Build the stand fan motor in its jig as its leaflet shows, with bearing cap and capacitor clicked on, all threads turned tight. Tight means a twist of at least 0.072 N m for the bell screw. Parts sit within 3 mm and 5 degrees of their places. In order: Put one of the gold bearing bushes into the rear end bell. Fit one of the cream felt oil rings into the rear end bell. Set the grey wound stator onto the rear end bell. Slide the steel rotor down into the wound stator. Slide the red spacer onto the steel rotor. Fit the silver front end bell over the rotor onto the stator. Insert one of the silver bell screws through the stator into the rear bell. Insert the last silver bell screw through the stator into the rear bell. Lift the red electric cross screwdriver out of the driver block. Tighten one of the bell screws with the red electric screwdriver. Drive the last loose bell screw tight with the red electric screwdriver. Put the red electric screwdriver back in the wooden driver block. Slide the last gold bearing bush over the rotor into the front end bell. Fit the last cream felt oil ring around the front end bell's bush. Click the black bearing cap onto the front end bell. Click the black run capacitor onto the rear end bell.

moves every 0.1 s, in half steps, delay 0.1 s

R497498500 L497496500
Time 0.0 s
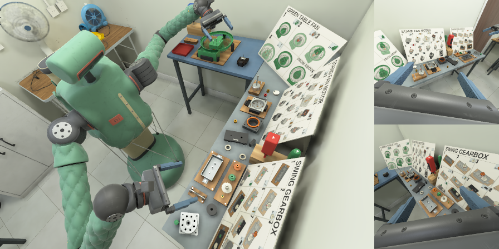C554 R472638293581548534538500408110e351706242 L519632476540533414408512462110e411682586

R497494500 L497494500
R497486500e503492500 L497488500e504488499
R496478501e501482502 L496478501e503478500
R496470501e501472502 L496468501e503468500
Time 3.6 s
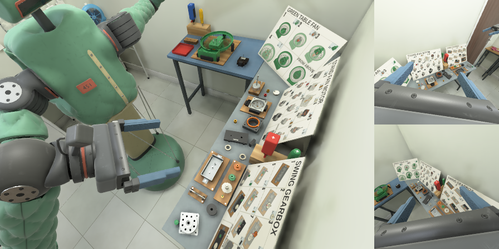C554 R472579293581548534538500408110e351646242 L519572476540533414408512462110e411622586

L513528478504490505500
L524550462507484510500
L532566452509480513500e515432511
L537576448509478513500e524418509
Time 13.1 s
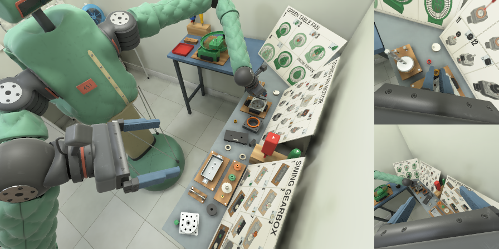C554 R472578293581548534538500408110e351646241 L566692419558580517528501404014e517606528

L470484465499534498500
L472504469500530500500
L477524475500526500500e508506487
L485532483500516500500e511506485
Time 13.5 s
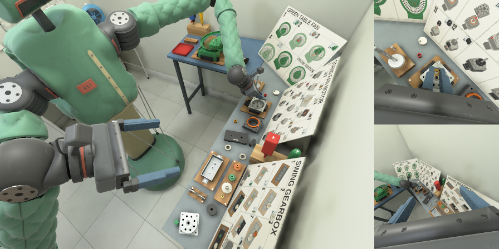C554 R472578293581548534538500408110e351646241 L560690412560580501502500400014e516606530

L492530493
L496524498
L497516500
L498508501
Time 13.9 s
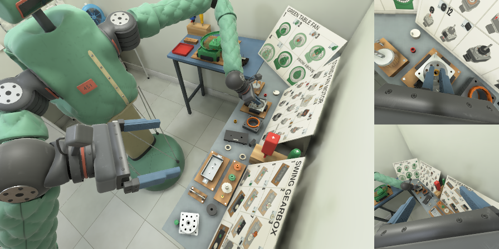C554 R472578293581548534538500408110e351646241 L559697409560580497495500400014e517607528

L498504501
hold
hold
hold
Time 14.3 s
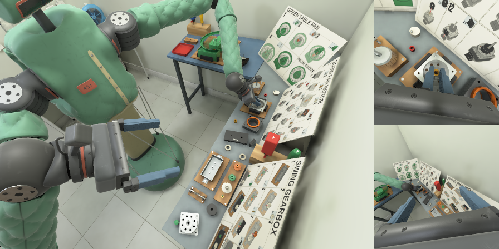C554 R472578293581548534538500408110e351646241 L559699409560580497495500400014e517607528

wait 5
L499496498
L499498498
L497500500
L497500500
L497500500
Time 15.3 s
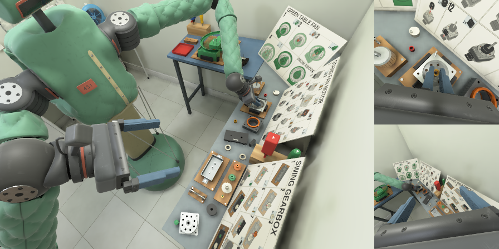C554 R472578293581548534538500408110e351646241 L559700409560580497495500400014e517608528

hold
L497498500
L497500500
hold
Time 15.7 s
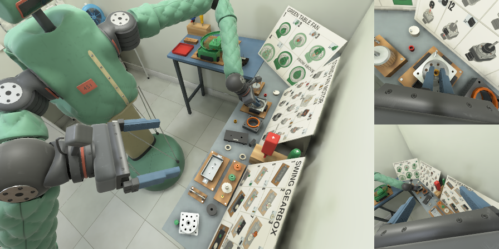C554 R472578293581548534538500408110e351646241 L559700409560580497495500400014e517608527

L497500500
hold
hold
hold
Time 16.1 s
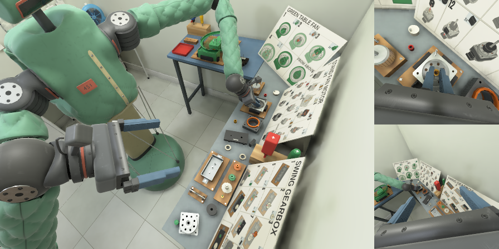C554 R472578293581548534538500408110e351646241 L559701409560580497495500400014e518608527

L498496501500502500510
hold
hold
hold
L497488500
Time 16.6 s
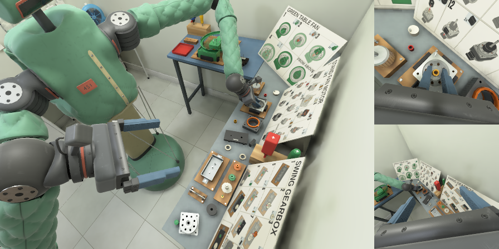C554 R472578293581548534538500408110e351646241 L559701409560580497494500400024e517608527

L494470499
L485454486500502500500
L470446465500506500500
L451454444500510500500
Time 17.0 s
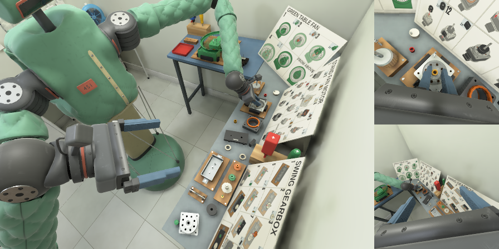C554 R472578293581548534538500408110e351646241 L558697409560580497494500400024e517607528

L441480429500512500500e533514444
L436500423500514500517e538520430
L435502421500516500500e536524424
L429504420501516502500e535530422
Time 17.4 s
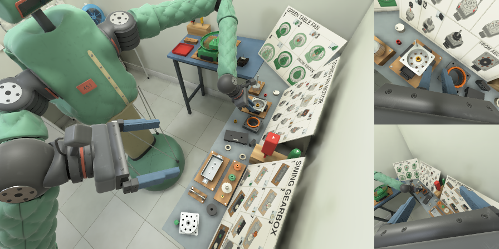C554 R472578293581548534538500408110e351646241 L546691394559580491485500401025e523609519

L430504422501514502500e534530418
L433502423500514500500e532528415
L432500421500514500500e529528411
L431504419498516501500e525528409
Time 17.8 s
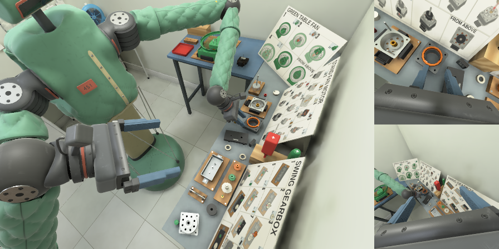C554 R472578293581548534538500408110e351646241 L533692378557581486475501403041e529615503

L433504423498516501500e521524407
L439502431500514500500
L449500441501510502500
L461500457501508502500
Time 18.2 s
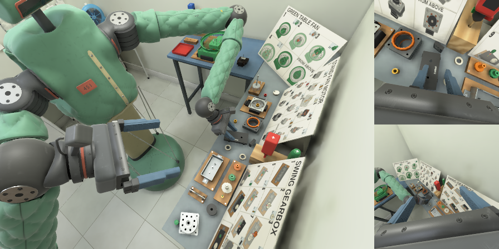C554 R472578293581548534538500408110e351646241 L519694361555581479464500407041e534620484

L471498471500506500500
L483498483
L490498490498502501500
L494498495
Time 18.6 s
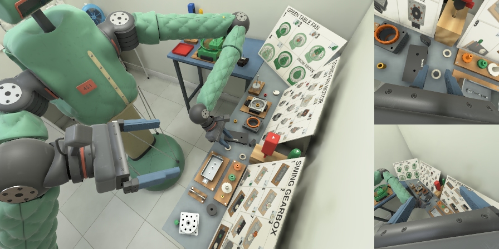C554 R472578293581548534538500408110e352646241 L511694352553581476459500409041e535623476

hold
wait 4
L498498501
hold
hold
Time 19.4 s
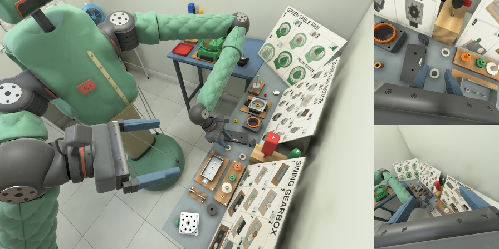C554 R472578293581548534538500408110e351646241 L511694351553581476458500409041e535623475

L497498500
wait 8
L498498501503506500500
L497498500504514502500e502490503
L499502498504522505500
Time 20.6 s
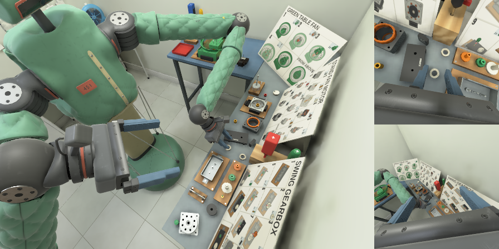C554 R472578293581548534538500408110e352646241 L511695351552582475457500410041e535623476

L499506498505530506500
L499510498506532508500
L499510498506534508500e501478514
L498510497508536507500
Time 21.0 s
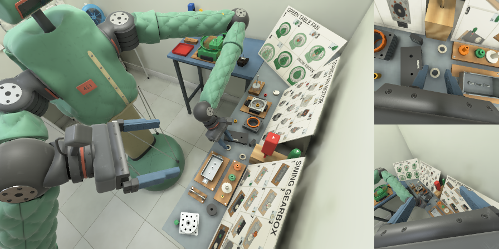C554 R472578293581548534538500408110e352646241 L511696351542585469439501421041e535620481

L498510497508534507500
L497514500506532508500
L497516500506528508500
L497522500504516505500
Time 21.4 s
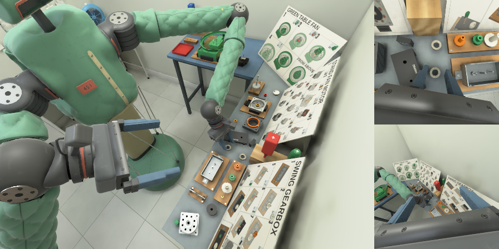C554 R472578293581548534538500408110e352646241 L511700350529589464421501439041e535616484

L497528500501506502500
L498524501
L497512500
hold
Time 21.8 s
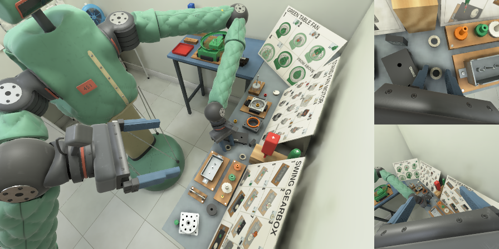C554 R472578293581548534538500408110e352646241 L511705350524590464416500445041e535617485

L496498501
L498498501500500500487
L498498501
hold
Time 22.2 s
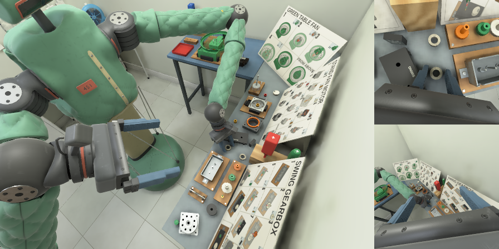C554 R472578293581548534538500408110e352646241 L511706350524590464416500445041e535618484

hold
hold
hold
L498478501e504488492
L502458506e503476498
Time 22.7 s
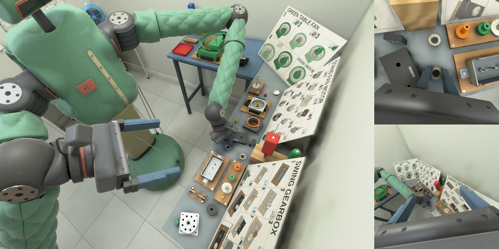C554 R472578293581548534538500408110e352646241 L511706350524590464416500445028e535618485

L515448521502494499500
L517462523
L505484511500498500500
L498496501
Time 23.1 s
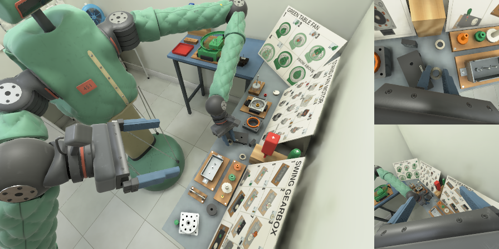C554 R472578293581548534538500408110e351646241 L514698354525590465418500443028e534612489

hold
hold
hold
L503480508500498500500
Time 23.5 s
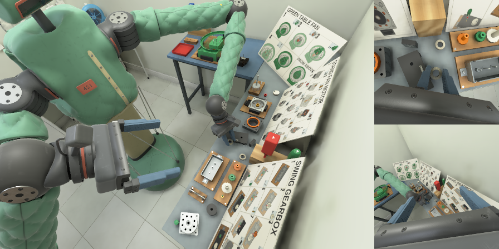C554 R472578293581548534538500408110e351646241 L514698353525590465418500443028e534612489

L514468519500496500500
L535474544500490500500
L551488567500484500500e482484563
L562494578500482500500e476484569
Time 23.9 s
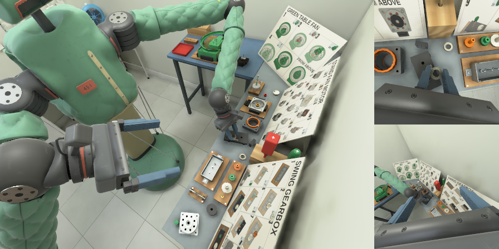C554 R472578293581548534538500408110e352646241 L520693361527590466421500438028e532610496

L565494581500482500500e473482572
L566494583500480500500
L568492582500480500500
L565492581500482500500
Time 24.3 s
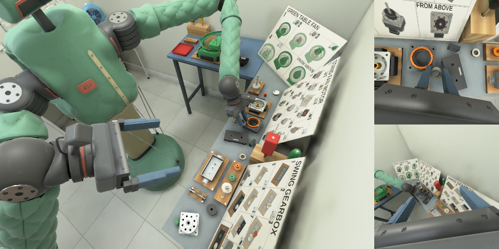C554 R472578293581548534538500408110e351646241 L535693379531590470431500428028e526606514

L564492580502482499500
L564492580502480499500
L565494581500480500500
L558498572499484498500
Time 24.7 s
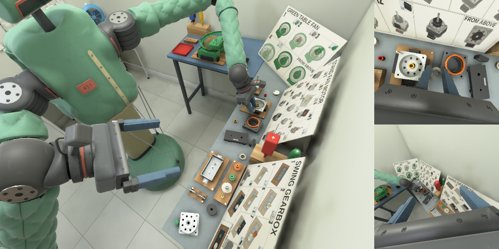C554 R472578293581548534538500408110e351646241 L549692397535590475442500418028e517603528

L551506562499486498500
L528518539500490500500
L513526518e509500488
L504524505
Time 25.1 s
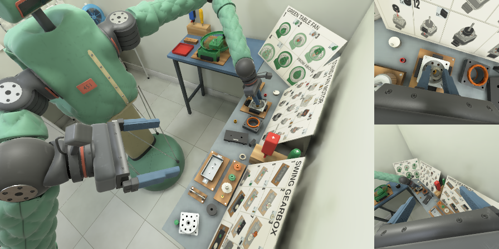C554 R472578293581548534538500408110e351646241 L559695408537590478450499413028e512601536

L498514501
L496510501
L497504500
hold
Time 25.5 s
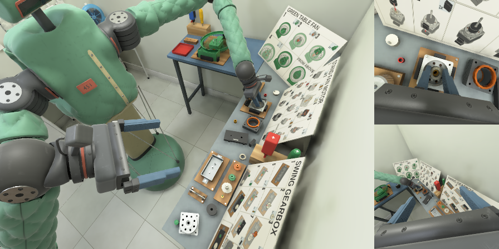C554 R472578293581548534538500408110e351646241 L559699408537590478450499413028e513601535

hold
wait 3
L496496498
hold
hold
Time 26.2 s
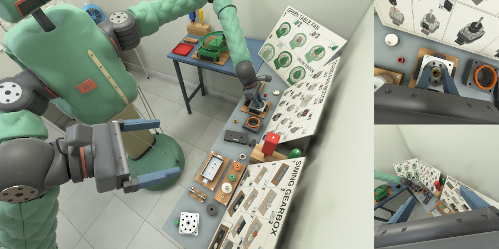C554 R472578293581548534538500408110e351646241 L559699408537590478450499413028e513602535

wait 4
L498496501
hold
L498496501
L497498502
hold
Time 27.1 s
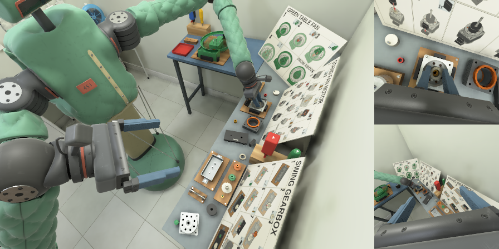C554 R472578293581548534538500408110e351646241 L559699408537590478450499413028e513602535

L497498500
L497498500
L497500500
L498500501
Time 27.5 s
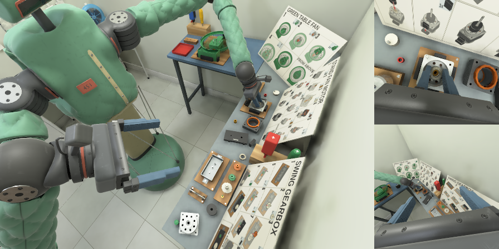C554 R472578293581548534538500408110e351646241 L559700408537590478450499413028e513602535

L498500501
L497502500
L497504500
L497504500
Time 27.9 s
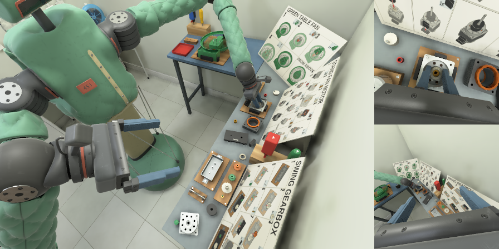C554 R472578293581548534538500408110e351646241 L559701408537590478450499414028e513602535

L497504500
hold
hold
hold
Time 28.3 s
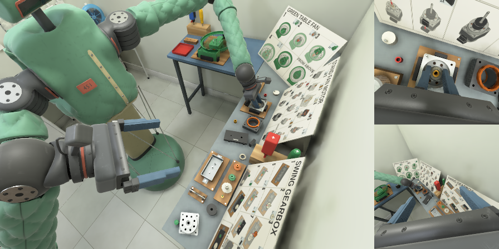C554 R472578293581548534538500408110e351646241 L559702408537590478450499413028e513602534

L497496500502500499505
hold
hold
hold
L497486500
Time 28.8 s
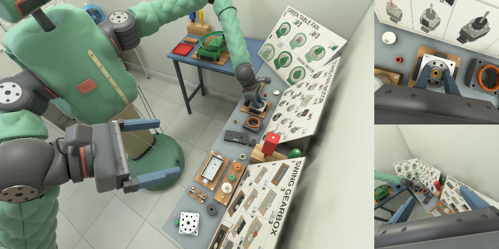C554 R472578293581548534538500408110e351646241 L559702408538590479450500413033e513602534

L496468498
L486456478498502497500
L474454447494508492500
L462462421492512489540
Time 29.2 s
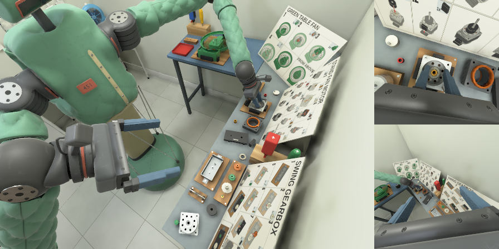C554 R472578293581548534538500408110e351646241 L559698408538590478450500414033e513602534

L457472408491512484540
L458480412492512486540e539514439
L463482423492512489540e535510442
L471490444493508490528
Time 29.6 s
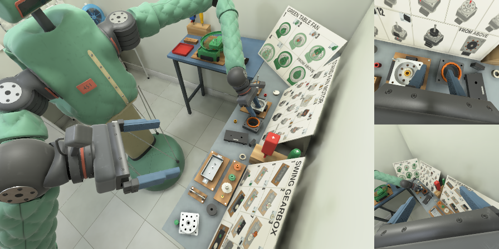C554 R472578293581548534538500408110e351646241 L551691390544585470443500418050e519604525

L481502467495504494500
L490508483
L496508495500502500500
L497504500
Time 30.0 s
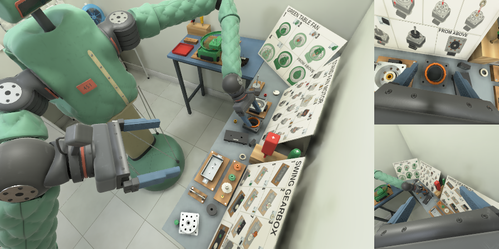C554 R472578293581548534538500408110e351646241 L546691379547581464439500421089e523606519

hold
hold
hold
L499510498499498498500
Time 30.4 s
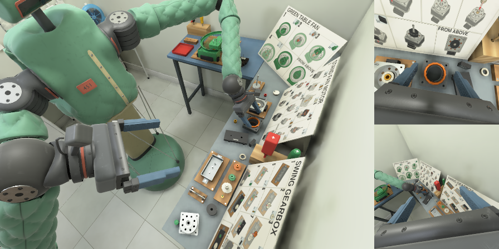C554 R472578293581548534538500408110e351646241 L546692379546581464438500422089e523606519

L499524498
L499534498500498500500
L497538500
L497530500
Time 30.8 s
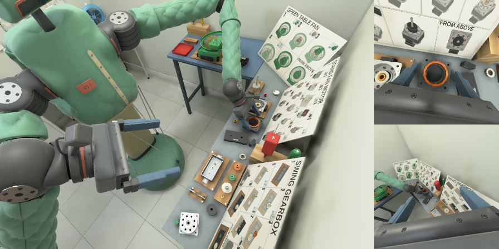C554 R472578293581548534538500408110e351646241 L546698379547581464439500421089e523609517

L498520501
L496510501
L496506501
Le508498487
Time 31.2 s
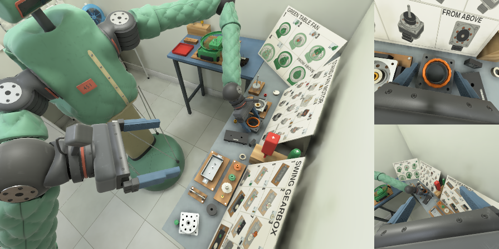C554 R472578293581548534538500408110e351646241 L546703379547581464439500421089e524611516

hold
hold
L497498500500500500478
hold
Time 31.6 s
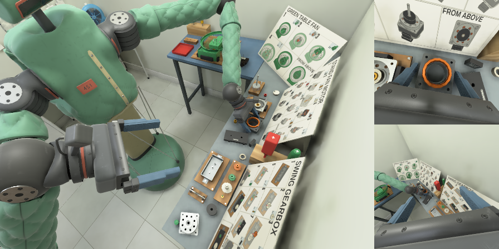C554 R472578293581548534538500408110e351646241 L546704379547581464439500421089e524610515

hold
hold
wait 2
L498478501
L499458506
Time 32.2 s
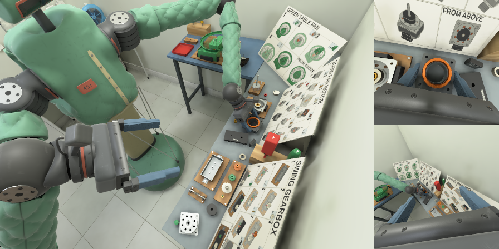C554 R472578293581548534538500408110e351646241 L546704379547581464439500421078e524610515

L507436522
L516426545499496498500
L526438570499494498500
L533460585500494500500
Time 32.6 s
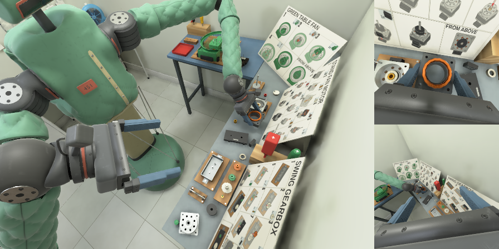C554 R472578293581548534538500408110e351646241 L548695382547581464439500420078e520606523

L534474584500494500500
L531480576
L524484559500496497500
L516488543500496497500
